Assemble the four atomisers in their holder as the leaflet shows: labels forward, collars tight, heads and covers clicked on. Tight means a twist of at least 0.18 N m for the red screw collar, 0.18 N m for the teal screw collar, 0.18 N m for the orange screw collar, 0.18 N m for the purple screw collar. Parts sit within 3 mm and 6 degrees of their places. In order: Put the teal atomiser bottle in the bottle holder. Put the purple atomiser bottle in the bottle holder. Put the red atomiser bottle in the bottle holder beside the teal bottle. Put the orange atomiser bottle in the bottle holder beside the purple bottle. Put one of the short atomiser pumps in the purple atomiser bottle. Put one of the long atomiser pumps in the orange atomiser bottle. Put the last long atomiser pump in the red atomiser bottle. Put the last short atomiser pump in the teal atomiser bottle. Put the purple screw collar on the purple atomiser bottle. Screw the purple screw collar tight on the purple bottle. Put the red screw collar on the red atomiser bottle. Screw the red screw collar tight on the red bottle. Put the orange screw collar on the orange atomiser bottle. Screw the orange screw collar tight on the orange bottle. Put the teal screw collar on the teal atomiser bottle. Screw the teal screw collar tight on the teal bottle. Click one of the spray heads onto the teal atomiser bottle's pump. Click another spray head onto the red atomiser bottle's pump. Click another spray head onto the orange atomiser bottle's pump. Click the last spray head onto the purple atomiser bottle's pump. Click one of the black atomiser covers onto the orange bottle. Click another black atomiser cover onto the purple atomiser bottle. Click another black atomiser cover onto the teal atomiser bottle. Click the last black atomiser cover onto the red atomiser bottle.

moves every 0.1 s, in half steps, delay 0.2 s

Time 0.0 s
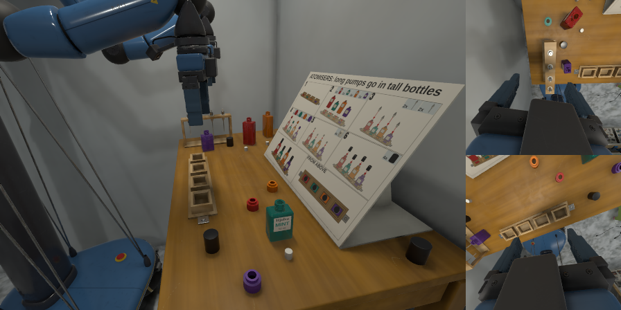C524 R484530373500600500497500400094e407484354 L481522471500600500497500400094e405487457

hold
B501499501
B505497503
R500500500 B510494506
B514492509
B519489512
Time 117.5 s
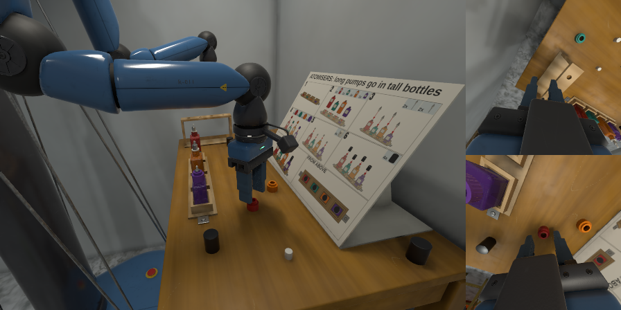C524 R511570353500600500561500579042e437496327 L480544478500600500555500417026e414496435

R498536501
R500526500
R500514500
R500504500
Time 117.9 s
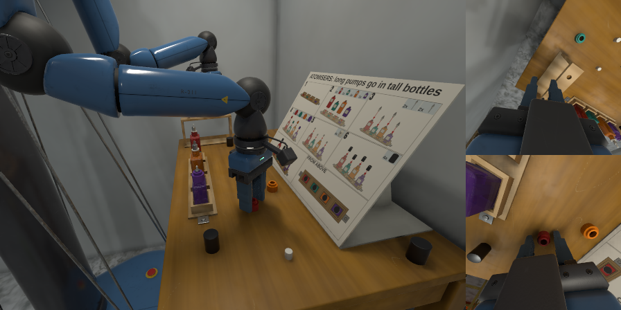C524 R511577353500600500562500579042e438495327 L480544478500600500555500417026e414496435

hold
hold
R500500500500498500460
hold
hold
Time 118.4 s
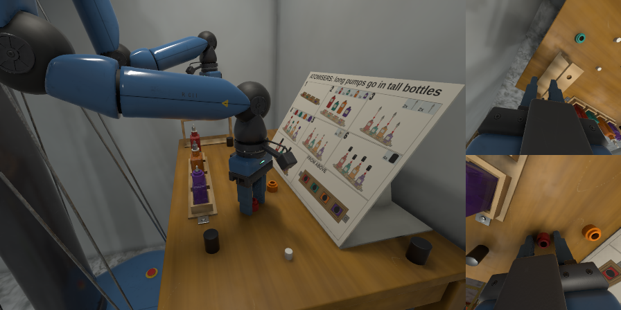C524 R511578353500600500561500579042e439495327 L480544478500600500555500417026e414496435

hold
hold
hold
R500496500
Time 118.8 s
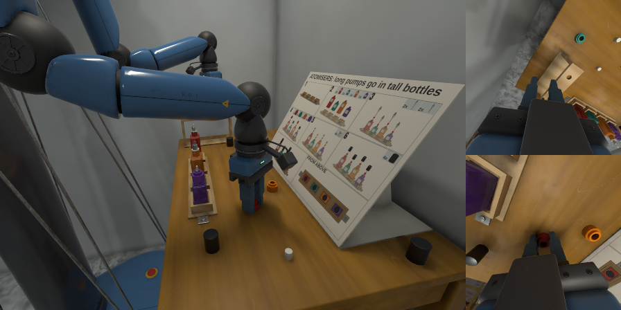C524 R511578353500600500561500579026e439495327 L480544478500600500555500417026e414496435

R497480502500498500500
R493462508500494500500
R483450523500482500500
R470444543500470500500
R458440560501460502500
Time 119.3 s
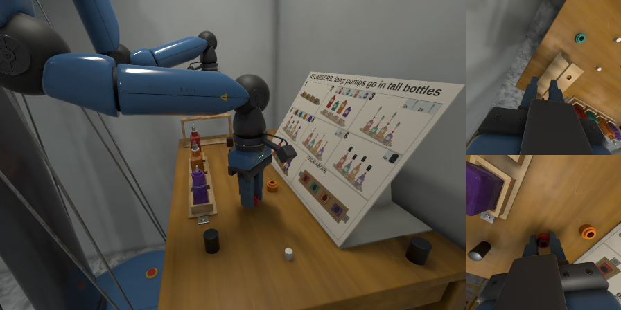C524 R510573354500600500559500581026e437496327 L480544478500600500555500417026e414496435

R451440571501452502500
R449442575501444502500
R449442575501440502500
R451442573500440503500
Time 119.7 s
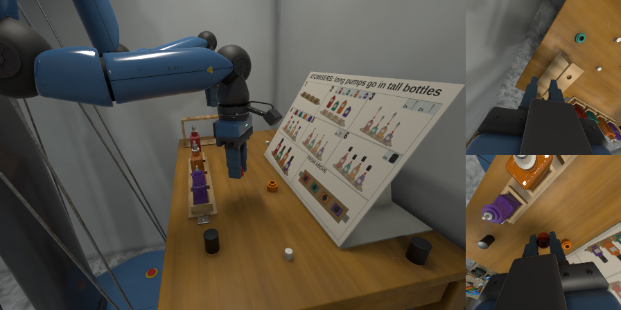C524 R502560366501600500533500594026e432496327 L480544478500600500555500417026e414496435

R451440573500438503500
R451442573501438502500
R450444576500440500500
R448450580500440500500
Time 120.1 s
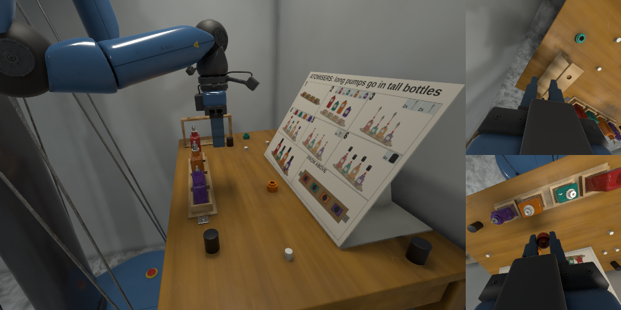C524 R492549380500600500494500600026e432496329 L480544478500600500555500417026e414496435

R446458584501442502500
R449472582501450502500
R455486575500458503500
R463504564500468503500
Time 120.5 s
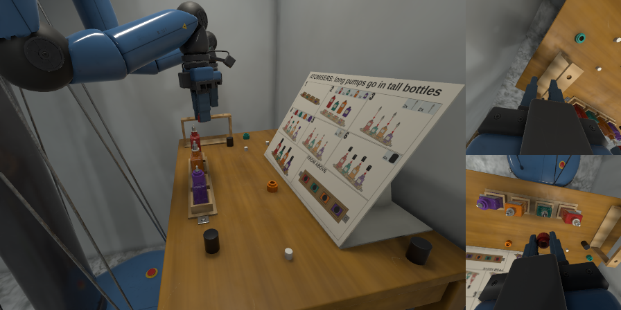C524 R480536400500600500445500584026e434495336 L480544478500600500555500417026e414496435

R472516549501478502500
R484526528502486499500
R493528510502492499500
R497518500
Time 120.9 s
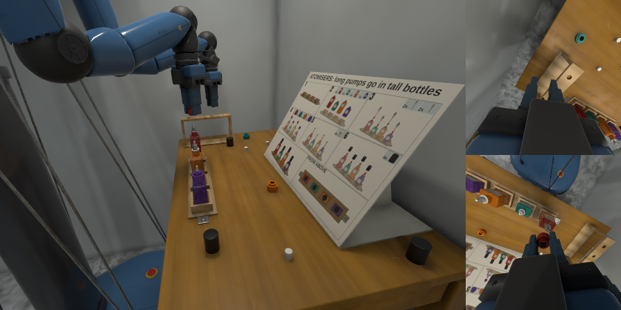C524 R471537414499600499426500567026e436493344 L480544478500600500555500417026e414496435

hold
hold
hold
hold
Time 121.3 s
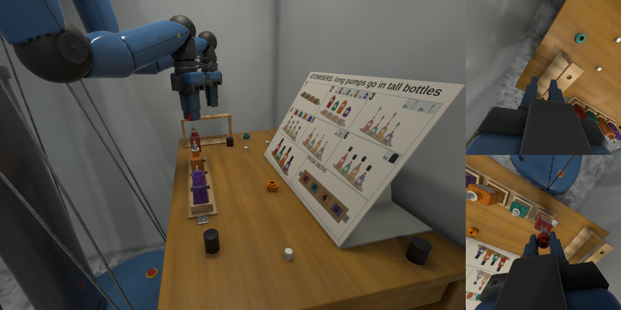C524 R470541415500600500424500564026e435493344 L480544478500600500555500417026e414496435

hold
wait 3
R500512500
R500524500
R500530500
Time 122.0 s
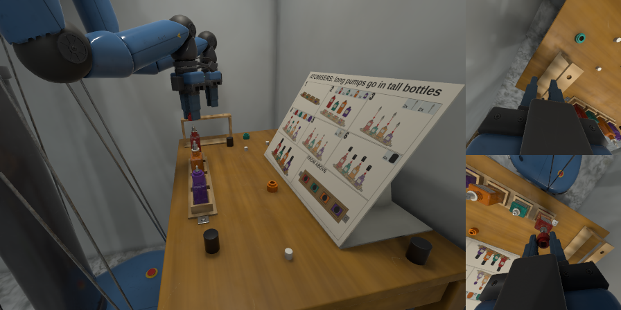C524 R470541415500600500424500565026e435493344 L480544478500600500555500417026e414496435

R500530500
R500524500
R500518500
R499512498
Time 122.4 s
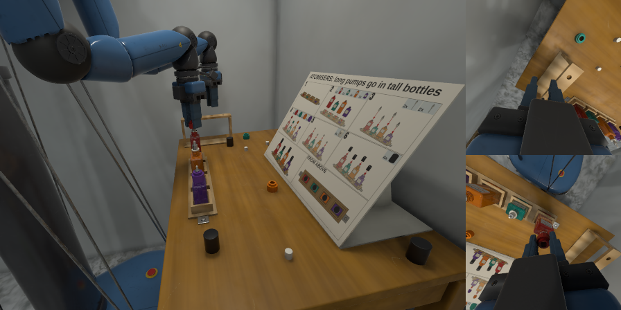C524 R471547415500600500424500565026e435493344 L480544478500600500555500417026e414496435

R499510498
R500506500
hold
hold
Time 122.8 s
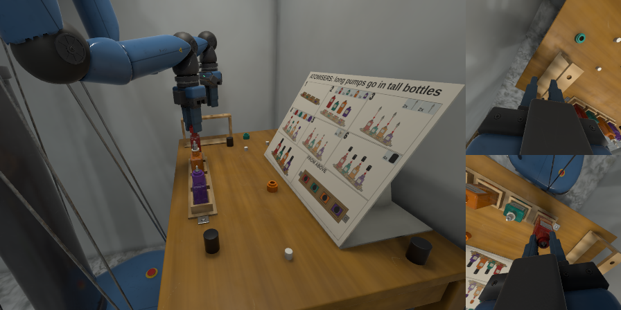C524 R470550415500600500424500565026e435493344 L480544478500600500555500417026e414496435

R500500500500534500500
R500500500500570500500
R500500500500592500500
R500500500500606500500
R500500500500612500500
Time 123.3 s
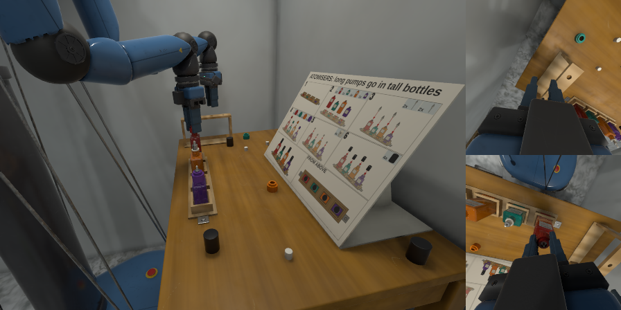C524 R471550415500600500443500582026e435493344 L480544478500600500555500417026e414496435

R500500500500612500500
R500500500500614500500
R500500500500614500500
R500500500500614500500
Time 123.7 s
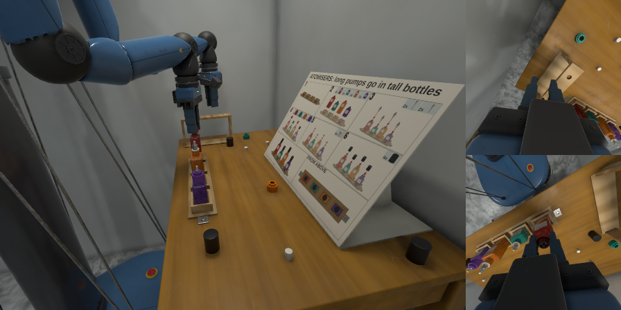C524 R471550415500600500523500597026e435493344 L480544478500600500555500417026e414496435

R500500500500614500500
R500500500500612500500
R500500500500612500500
R500500500500614500500
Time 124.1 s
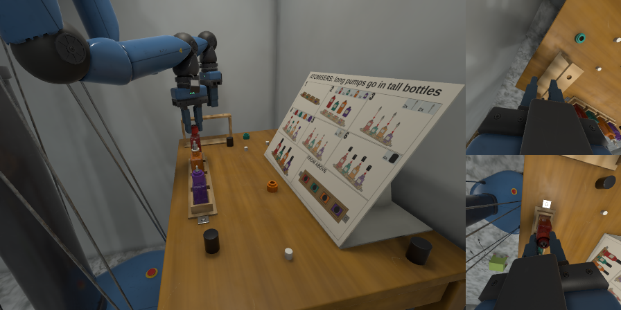C524 R471550415500600500584500554026e435493344 L480544478500600500555500417026e414496435

R500500500500614500500
R500500500500614500500
R500500500500614500500
R500500500500614500500
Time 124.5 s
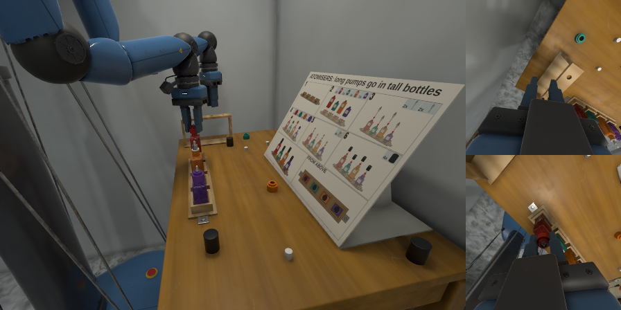C524 R471551415500600500592500461026e435493344 L480544478500600500555500417026e414496435

R500500500500614500500
R500500500500614500500
R500500500500614500500
R499500498500614500500
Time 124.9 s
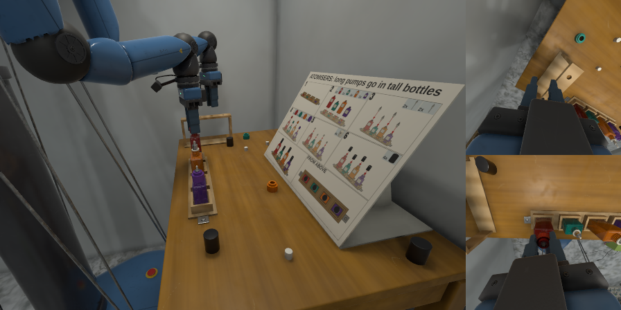C524 R471551415500600500539500408026e435493344 L480544478500600500555500417026e414496435

R499500498500614500500
R500500500500612500500
R500500500500612500500
R500500500500614500500
